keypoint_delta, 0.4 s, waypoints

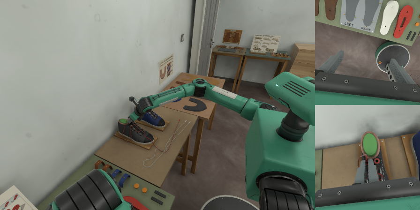R -195 666 841, -56 78 27, 45 2 89, 5. L -102 450 117, 0 100 0, 40 0 91, 110. Base. Camera 817, -1 54 84, 100 2 0

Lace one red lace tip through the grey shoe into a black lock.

R499513501505502503500502494 L500500501500500499500500499 B500500500
